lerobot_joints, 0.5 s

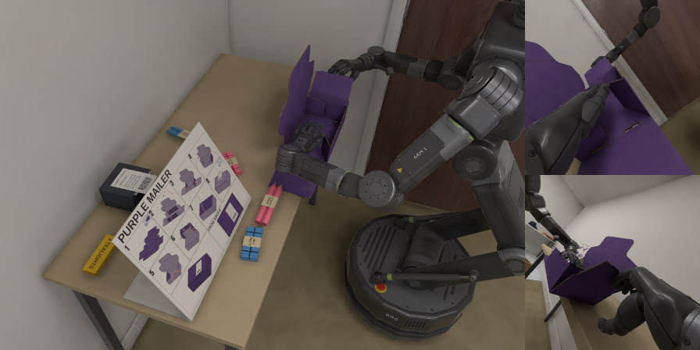R joints 17 23 -5 72 114 -69 -93, 489 -168 856, 32 72 -62, 24 57 79, 63, tips 15 8 124, 21 85 125, 4 85 125, -13 86 121, -27 88 109. L joints 30 34 -36 68 111 -69 -91, 457 157 785, 4 -46 -89, -8 88 -46, 27, tips 47 -106 74, 27 -143 97, 4 -153 102, -17 -145 97, -40 -123 85. Torso joints 330. Base. Camera 92 1179 1769, 33 -62 -71, -88 -48 1
{"right_j1.pos": 16.6, "right_j2.pos": 23.3, "right_j3.pos": -4.9, "right_j4.pos": 72.4, "right_j5.pos": 113.6, "right_j6.pos": -69.1, "right_j7.pos": -92.7, "right_grip.pos": 65, "right_thumb_x.pos": 15.1, "right_thumb_y.pos": 7.7, "right_thumb_z.pos": 124.3, "right_index_x.pos": 21.1, "right_index_y.pos": 85.3, "right_index_z.pos": 125.1, "right_middle_x.pos": 4.0, "right_middle_y.pos": 85.4, "right_middle_z.pos": 125.2, "right_ring_x.pos": -13.0, "right_ring_y.pos": 86.2, "right_ring_z.pos": 121.0, "right_little_x.pos": -27.4, "right_little_y.pos": 88.3, "right_little_z.pos": 109.2, "left_j1.pos": 30.4, "left_j2.pos": 34.3, "left_j3.pos": -36.0, "left_j4.pos": 67.6, "left_j5.pos": 110.6, "left_j6.pos": -68.6, "left_j7.pos": -91.1, "left_grip.pos": 28, "left_thumb_x.pos": 46.8, "left_thumb_y.pos": -106.4, "left_thumb_z.pos": 74.2, "left_index_x.pos": 27.1, "left_index_y.pos": -143.4, "left_index_z.pos": 97.0, "left_middle_x.pos": 3.9, "left_middle_y.pos": -153.4, "left_middle_z.pos": 101.8, "left_ring_x.pos": -17.5, "left_ring_y.pos": -145.2, "left_ring_z.pos": 97.2, "left_little_x.pos": -39.8, "left_little_y.pos": -122.8, "left_little_z.pos": 85.4, "t1.pos": 329.9, "forward.pos": 0.0, "left.pos": 0.0, "turn_left.pos": 0.0}

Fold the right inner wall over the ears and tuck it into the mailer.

{"right_j1.pos": 13.3, "right_j2.pos": 20.4, "right_j3.pos": -4.9, "right_j4.pos": 80.5, "right_j5.pos": 112.1, "right_j6.pos": -63.0, "right_j7.pos": -89.0, "right_grip.pos": 65, "right_thumb_x.pos": 14.5, "right_thumb_y.pos": 8.1, "right_thumb_z.pos": 124.3, "right_index_x.pos": 20.6, "right_index_y.pos": 86.1, "right_index_z.pos": 125.8, "right_middle_x.pos": 4.0, "right_middle_y.pos": 85.6, "right_middle_z.pos": 125.2, "right_ring_x.pos": -12.4, "right_ring_y.pos": 86.4, "right_ring_z.pos": 121.8, "right_little_x.pos": -27.9, "right_little_y.pos": 87.7, "right_little_z.pos": 109.2, "left_j1.pos": 30.3, "left_j2.pos": 33.9, "left_j3.pos": -36.1, "left_j4.pos": 66.8, "left_j5.pos": 110.3, "left_j6.pos": -68.8, "left_j7.pos": -92.4, "left_grip.pos": 32, "left_thumb_x.pos": 53.3, "left_thumb_y.pos": -102.4, "left_thumb_z.pos": 77.6, "left_index_x.pos": 27.2, "left_index_y.pos": -143.4, "left_index_z.pos": 97.0, "left_middle_x.pos": 3.9, "left_middle_y.pos": -153.5, "left_middle_z.pos": 101.7, "left_ring_x.pos": -17.4, "left_ring_y.pos": -145.2, "left_ring_z.pos": 97.2, "left_little_x.pos": -39.4, "left_little_y.pos": -122.7, "left_little_z.pos": 85.3, "t1.pos": 329.7, "forward.pos": -0.1, "left.pos": 0.0, "turn_left.pos": 0.0}
